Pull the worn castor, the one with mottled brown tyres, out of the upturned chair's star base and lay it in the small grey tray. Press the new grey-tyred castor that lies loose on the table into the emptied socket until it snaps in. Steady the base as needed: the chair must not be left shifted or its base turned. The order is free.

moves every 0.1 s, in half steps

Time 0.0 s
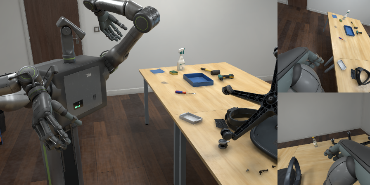C519 R440603461571570494490501400114t518487647i525624648m505625649r485625645l467623622e322581478 L471554674575565493529457414114t518513647i525376648m505376649r485375645l467377622e505533616

R497498504 L499500504
hold
Li501500500r500512501l500503501
Li502500500m501500500r500549492l502526508
Li503500500m502500500r502569465l507563495
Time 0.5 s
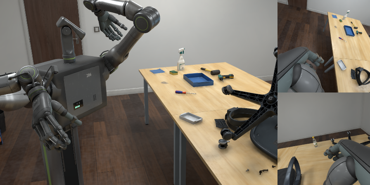C519 R440603461571570494490501400114t518487647i525624648m505625649r485625645l467623622e321580478 L471554674575565493529458414114t518513647i527376649m505376649r485412641l468396629e505533616

Lm502500500r503556438l509570461
Lm502500500r503524446l506543446
Ll501510459
Ll500499485
Li500501500l500499494
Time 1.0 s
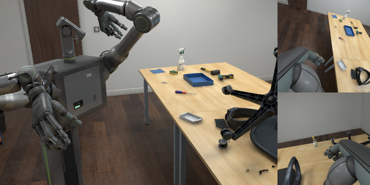C519 R440603461571570494490501400114t518487647i525624648m505625649r485625645l467623622e321580478 L471554674575565493529458414114t518513647i528376649m508376649r488452579l474454574e505533616

L500490502502494512500t500497501i500506501m500504500
L502474498506482533500t500493501i500507501m500507500
L509460491509472554500t500490501i500506500m500510500
L520452484512462566500t500494500i500504500m500505500
L533454478511458572500t500496500i500503500m500504500
